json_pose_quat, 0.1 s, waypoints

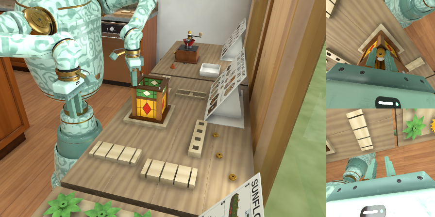R 299 -406 1043, 0 1 -100, 0 -100 -1, 24. L 358 -43 1000, 2 0 -100, -53 85 -1, 24. Base. Camera 736 -993 1468, -21 83 -51, 97 26 3
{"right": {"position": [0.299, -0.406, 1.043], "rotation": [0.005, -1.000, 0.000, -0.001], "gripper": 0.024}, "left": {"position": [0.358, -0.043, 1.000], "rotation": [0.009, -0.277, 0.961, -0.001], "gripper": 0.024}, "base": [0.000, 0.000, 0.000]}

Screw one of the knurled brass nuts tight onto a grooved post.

{"right": {"position": [0.300, -0.405, 1.043]}, "left": {"rotation": [0.012, -0.058, 0.998, 0.000], "gripper": 0.000}}
